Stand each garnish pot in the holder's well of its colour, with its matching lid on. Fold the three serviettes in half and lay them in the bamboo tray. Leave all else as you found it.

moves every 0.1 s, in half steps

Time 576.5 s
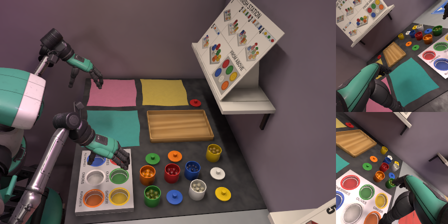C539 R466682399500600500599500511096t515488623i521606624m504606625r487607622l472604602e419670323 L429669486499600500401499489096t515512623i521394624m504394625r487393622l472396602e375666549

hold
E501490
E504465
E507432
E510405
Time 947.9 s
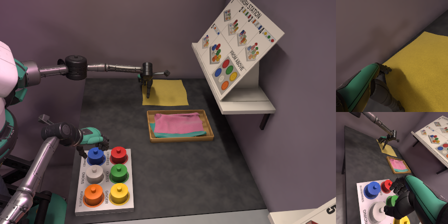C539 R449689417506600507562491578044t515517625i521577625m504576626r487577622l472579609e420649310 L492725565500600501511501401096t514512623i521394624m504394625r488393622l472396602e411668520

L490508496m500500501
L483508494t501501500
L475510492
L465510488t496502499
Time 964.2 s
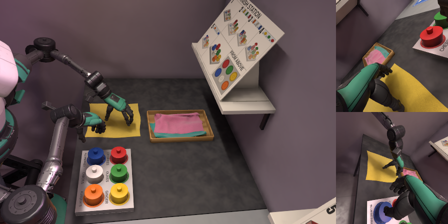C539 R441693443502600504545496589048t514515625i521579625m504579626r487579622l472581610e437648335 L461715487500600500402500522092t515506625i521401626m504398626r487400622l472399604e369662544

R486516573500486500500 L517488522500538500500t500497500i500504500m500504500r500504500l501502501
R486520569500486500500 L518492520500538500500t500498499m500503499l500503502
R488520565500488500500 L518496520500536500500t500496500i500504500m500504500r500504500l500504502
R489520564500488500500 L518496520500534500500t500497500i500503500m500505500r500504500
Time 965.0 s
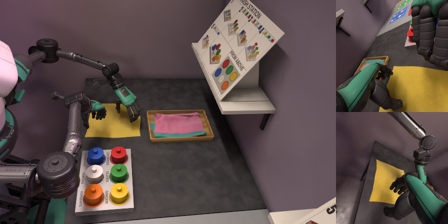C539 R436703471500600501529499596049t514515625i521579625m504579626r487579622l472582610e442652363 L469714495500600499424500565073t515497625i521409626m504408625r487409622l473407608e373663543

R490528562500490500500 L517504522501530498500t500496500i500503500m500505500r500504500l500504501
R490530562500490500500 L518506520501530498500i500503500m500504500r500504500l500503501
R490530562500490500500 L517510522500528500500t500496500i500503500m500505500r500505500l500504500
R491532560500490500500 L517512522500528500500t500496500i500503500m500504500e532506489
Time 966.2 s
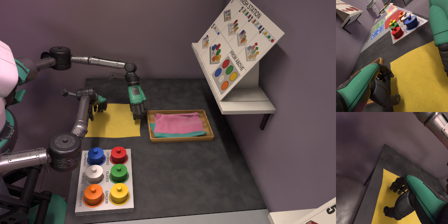C539 R432718500500600499513501599049t514515625i521579625m504579626r487579622l472582610e436665392 L477719505501600497464503593048t515484624i521420625m504421625r487420622l473418609e388668537

Lt500502500i500501500m500499500
hold
L500500500
R500504500503500499500 L501506498
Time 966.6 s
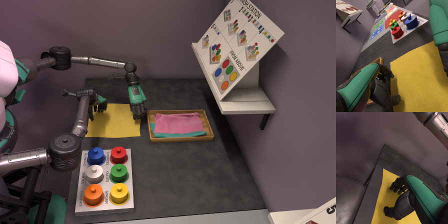C539 R432718500500600500513500599049t514515625i521579625m504579626r487579622l472582610e436665392 L477719506501600498463503593050t515486624i521421625m504420625r487420622l473418609e388668537

R498510499 L502512497502498501500
R498514499 L500516496
R498514499 L499516497
R500516500 L498516499
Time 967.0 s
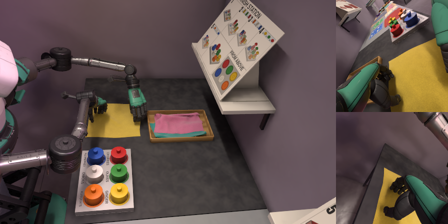C539 R432721500500600501513499599049t514515625i521579625m504579626r487579622l472582610e436666392 L478722505500600498463502593050t515486624i521421625m504420625r487420622l473418609e388669537

R500518500 L500514500
R500516500 L500514500
R500514500e497520498 L500514500
R500508500
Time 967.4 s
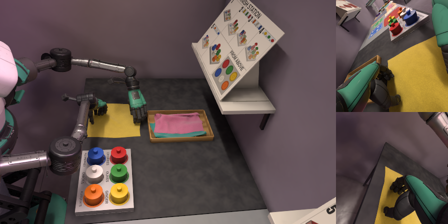C539 R432724500500600501513499599049t514515624i521579625m504579626r487579622l472582610e435668392 L478724505501600499462502593051t515486624i521421625m504420625r487420622l473418609e389670537

Rt501500500
hold
hold
R501508498t502503500i500499500m500499500r500496500l500496500 Lt500498500r500504500l500504500
R500508496t502509499i499496500m500497499r500494500l500494500 L498508503t501490499i500504500m500502500r500505500l500505500
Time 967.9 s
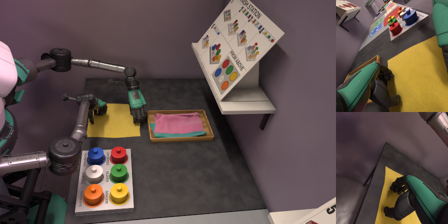C539 R432724500500600501513499599049t514515624i521579625m504579626r487578622l472579610e435669392 L478724505501600499462501593051t515486624i521421625m504421625r487422622l473420609e389670537

Rt502517498i499492500m501495499 Lt501482498i500508500m500504500
R500508496t503522496i499489499m501493499l500497500 L500510504t502477496i500512499m500506499r500503500l500502500
R501508498t503522496i500490498m500494499r500497500l500497500 L499510506t501481496i500512498m500507499r500503500l500503500
R500508500503500499500t502520495i500491498m500493499r500495500l500495500 L496510510t501488497i500513498m500508499r500506500l500506500
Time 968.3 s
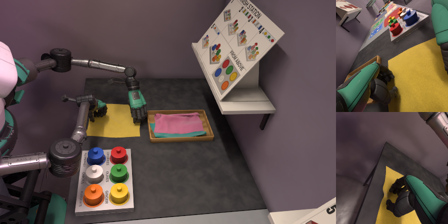C539 R432724499500600501513499599020t516535621i520569624m504572624r487572622l472574610e435669391 L478724505501600498463503593022t516463620i521426625m504427624r487427622l472424609e389670537

R501506498t501510498i500492499m500493500r500493500l500494500 L495508511t500493499i500514498m500506500r500506500l500506500
R500506496t500504499r500494500l500494500 L495508509t498514505i500498501m500501502r500502500l500502500
R501506494t500500501m500495500r500495500l500495500 L495508509t498511504i500499501m500498501r500502500l500502500
R500506493t499498501m500494499r500496500l500495500 Lt499504502i500501500m500501500r500503500l500503500
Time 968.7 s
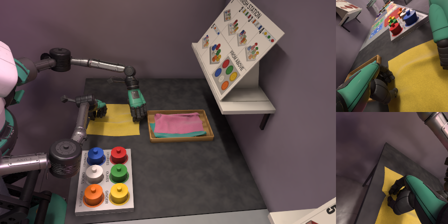C539 R432724499501600502513498599009t517541620i520562624m504569625r487565622l472567610e436670390 L477724506501600498462503593025t515468623i521428625m504429625r487431622l472429609e388670537

R500508493497500501500t499497502r500497500 L496510507t500506501i500504500m500503500r500501500l500502500
Rt499495502i500501501m500496500r500497500
Rt499494502l501498500 Lt500501500i500501500m500499500r500501500l500501500
Rt500494502i500502501r500498500 Lt501493499i500505499m500500499
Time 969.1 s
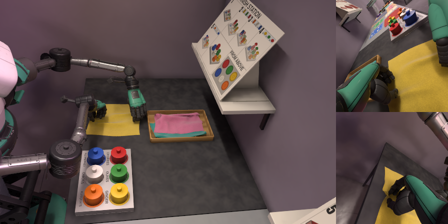C539 R432724499501600502513498599014t515536622i520563624m504568625r487562622l472564610e436670390 L477724506501600497462503593025t515470623i521428625m504431625r487433622l472431609e388670537

Rt500495502 Lt501486496i500508498m500502499
Rt500495501m500497500 Lt501485496i500510498m500503499
Rl500499500 Lt501491497
Rt500496501 Lt499515504i500505501m500500502r500498500l500498500
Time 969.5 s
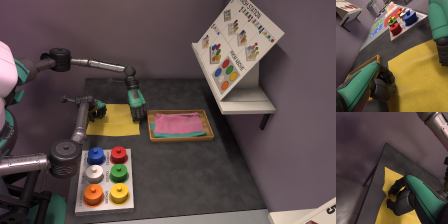C539 R432724499501600502513498599016t515534622i520564625m504568625r487561622l473563610e436670390 L477724506501600497462503593009t516456620i521430625m504434624r488434622l472432609e388670537

R501508494t500502500i500498500m500495500 L500504504m500499502
Rt501507498i500496499m500494499 L500500504i500505501m500499501
Rt501513496i500492498m500492498 L501498503
Rt501513496i500492498m500491498r500499500 Li500506499
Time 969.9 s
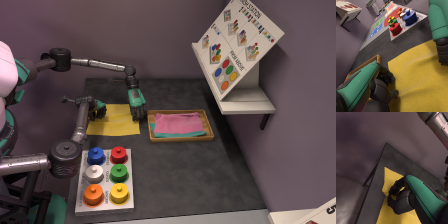C539 R432724499501600502512498599004t516543620i520559624m504565624r487561622l473562610e436669389 L477724507501600498462502593025t515473624i521433626m504433625r488432622l472430609e388670537

Rt501509497m500492498l500499500 L500498500
Rt501506498i500494498m500495499r500498500l500498500 Lt500501500i500500499
R500500500500500500500i500493498m500497500r500497500l500497500 L500500500i500498500
Rt501505498
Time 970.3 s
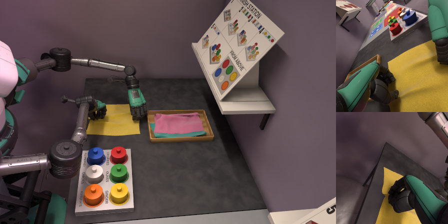C539 R432724498500600502513498599000t516546620i521559624m504558623r487558622l473560610e436670389 L477724507500600498462502593025t515474624i521434625m504433625r488432622l472430609e388670537

Ri500492498m500498500r500498500l500498500
Rt501506498m500498500r500498500l500498500 Li500499500
Rm500498500
Rt500502500i499495498r500498500
Rt500498501i499496499m500500501r500498500l500498500
Rt500499501i500495499 L500496500t500501500i500499500m500499500r500499500
R500506500 L498488499
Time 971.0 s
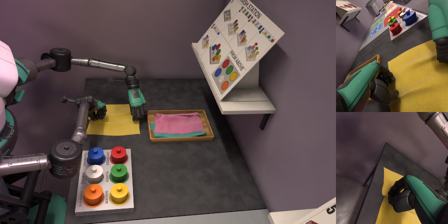C539 R432724499500600502513498599000t516545621i521558625m504556624r487555622l472556610e436669389 L477724507500600498463502593026t515474624i521433625m504432625r488432622l472430609e388670537

Rt501507498i500492498m500498499r500499500 L499482502t500503500i500497500m500497500r500497500l500497500
Rt501511496i499491497m500497499r500499500l500499500 L497480505500502500500
Rm500497499 L498484508t500505500i500495500m500495500r500496500l500495500
Rt501510495i499490496m500497499r500498500l500499500 L499488509t500505500i500495500m500496500r500496500l500495500
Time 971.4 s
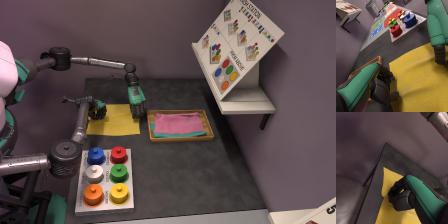C539 R432724499500600502513498599000t516549620i521556624m504554624r487554622l472555610e436670390 L477720507500600498463502593033t515477624i521429626m504429625r487428622l472427609e388669537

R499506497t501508497l500499500 L500494507m500496500r500496500
Ri500491497 Lt500508500i500492500m500492500r500492500l501493500
Lt500512500i500488500m500488500r500488500l501488500
Rl500499500 Lt500512500i500488500m500488500r500488500l500489500
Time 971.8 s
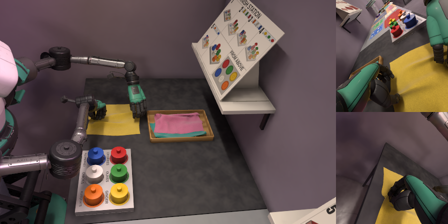C539 R432724499500600503513497599000t515549620i521556625m504553623r487552622l472554610e436670389 L477719508500600498463502593051t515486625i521420626m504420625r487419622l473417610e388668537

Rt502509496i499490496m501497499r500499500 Li500493500
Lm500497500l500498500
hold
hold
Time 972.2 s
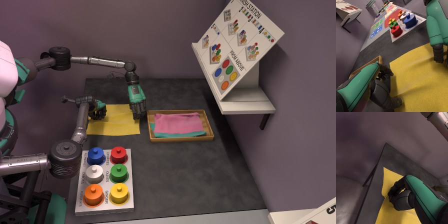C539 R432724499500600503513497599000t515549620i521556625m504553624r487551622l472554610e436670389 L477719508500600498463502593066t515494624i521413626m504413625r487412622l473412610e388668537

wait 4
L501500503
hold
hold
hold
L499508502
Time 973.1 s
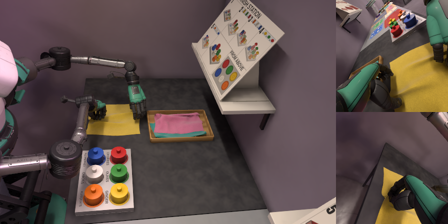C539 R432724499500600503513497599000t515549620i521556625m504553624r487551622l472554610e436670389 L477720509500600498463502593066t515494624i521413626m504413625r487412622l473412610e388668537

L498518503
L498522503
L499520502
L500516500
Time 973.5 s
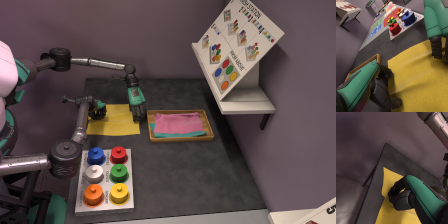C539 R432724499500600503513497599000t515549620i521556625m504553624r487551622l472554610e436670389 L476724509500600498463502593066t515494624i521413626m504413625r487412622l473412610e387670537

L500514500
L500508500
hold
hold
L499508502t500496500i500501500m500501500r500504500l500503500
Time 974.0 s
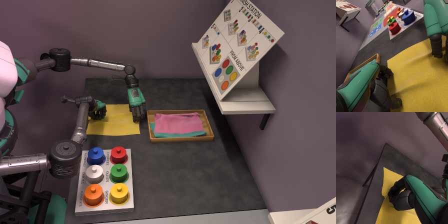C539 R432724499501600503513497599000t515549620i520556625m504553624r487551622l472554610e436670389 L477724509501600498463502593066t515494624i521413626m504413625r487412622l473412610e388670537

L498508503t501488500i500505500m500503500r500506500l500504500
L499508506t501479499i500509500m500506500l500503499
L499508506t501476497i500511499m500507499
L498508503t501477497i500510499m500508499r500503500l499501498
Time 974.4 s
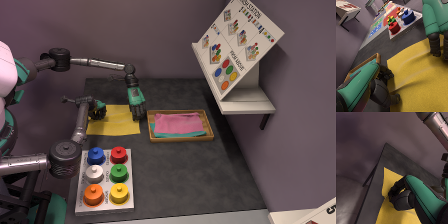C539 R432724499501600503513497599000t515549620i520556625m504553624r487551622l472554610e436670389 L476724510501600498463502593043t515478623i521420625m504419625r487418622l473417609e387670537

L499510502t501480496i500511498m500509499r500507500l499505499
L496508507t501493499i500510499m500508500r500510500l500509500
L495508509t500499500l500507500
L495508509t499506502i500505500m500501500r500503500l500503500
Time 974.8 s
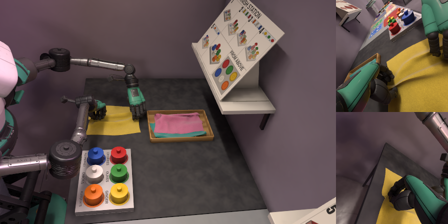C539 R432724499500600503513497599000t515549620i521556625m504553624r487551622l472554610e436670389 L476724510501600497463503593026t516467622i521424625m504427624r487427622l473426609e387670537

L495508509t499510503i500503501m500499501r500499500l500499500
L495508509t499513503i500501501r500497500l500497500
L495508509t499508502i500499501m500501501r500500499l500499500
L496510510t500508501i500505500l500501500
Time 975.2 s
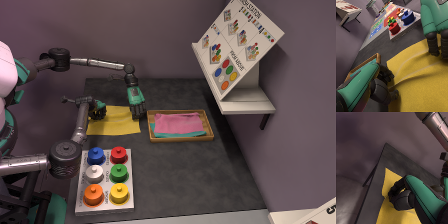C539 R432724499500600503513497599000t515549620i521556625m504553624r487551622l472554610e436670389 L476724511501600498463503593034t515473624i521422626m504426625r487426621l472424609e387670537

L496510510t500505501m500503500r500503500l500503500
L495510509t500504501m500503500
L494510510t500495499i500505499m500502499r500503500l500504500
L495512511t501487497i500510498m500503499r500503500
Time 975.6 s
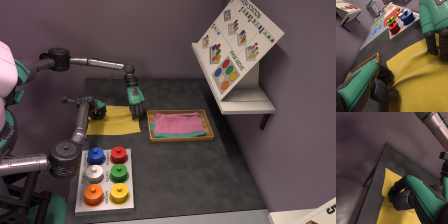C539 R432724499500600503513497599000t515549620i520556625m504553624r487551622l472554610e436670389 L476724512501600498463503593032t515472623i521421626m504429625r487429622l472428609e386670538

L495510511t502481494i500514497m500505498
hold
L496510507t501491497i500513498m500504499r500502500l500502500
Lt500498500r500503500l500503500
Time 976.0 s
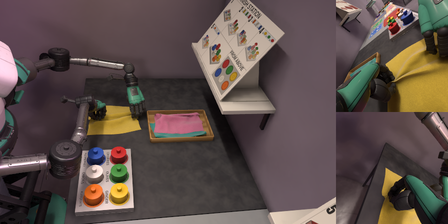C539 R432724499500600503513497599000t515549620i520556625m504553624r487551622l472554610e436670389 L475725512501600497463503593007t517455618i521430624m504434623r487432622l472430609e386670538

Lt499503502i500505499
Lt499506503i500504500m500500501r500503500l500503500
Lt499507503i500502500
Lt499507503i500502501m500499501
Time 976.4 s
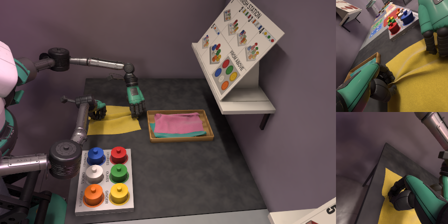C539 R432724499501600503513497599000t515549620i520556625m504553624r487551622l472554610e436670389 L475724512501600497463503593013t516461621i521430625m504435624r487435622l472433609e386670538

Lt499506502i500501500r500501500l500501500
Lt499505502r500501500
Lt500511501i500502500m500497501r500496500l500496500
Lt500511502i500503501m500496502
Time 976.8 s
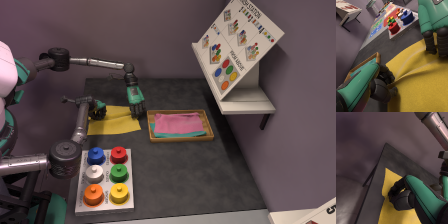C539 R432724499501600503513497599000t515549620i520556625m504553624r487551622l472554610e436670389 L475724512501600498463503593021t515467623i521430625m504433625r487434622l472432609e386670538

Lt500513502r500496500
Lt500510501
Li500503500m499498500
Lt499507501m499498500
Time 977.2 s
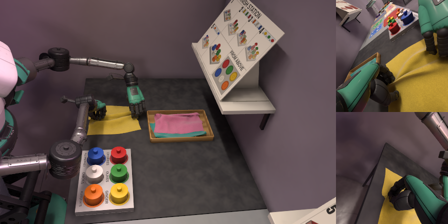C539 R432724499501600503513497599000t515549620i520556625m504553624r487551622l472554610e436670389 L475724512501600498463503593031t515476624i521430626m504431626r487431622l472430609e386670538

Li500504500
Li500504499m501500500
Lt500497500i500504499m501504499r500502500l500502500
Lt500493499i500507498m500503499r500507500l500507500
L498510503t501485497i500509498m500504499
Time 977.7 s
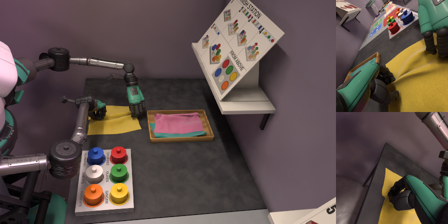C539 R432724499501600503513497599000t515549620i520556625m504553624r487551622l472554610e436670389 L475724513501600498463502593026t515474624i521435625m504433625r487434622l472432609e386670538

Lt502479494i500512497m500505499r500505500
Lt502480494m500505499l501502500
Lt501486495i499507498m500505499r500503500l501503500
Li499506498m500504499r500503500
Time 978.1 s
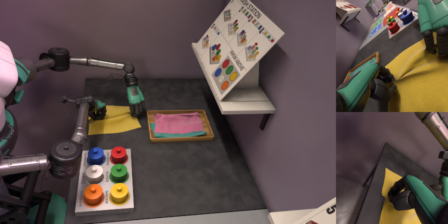C539 R432724499500600503513497599000t515549620i521556625m504553624r487551622l472554610e436670389 L475725513501600498463502593004t516459620i521442623m504438624r487439622l473437609e386670538

L499504502i499507498r500503500l500503500
Lt501493498m500503500r500502500
Lt501492498i500508498r500502500l500502500
L499504502i500509498m500503500r500502500l500502500
Lt501491497m500503499r500503500l500502500
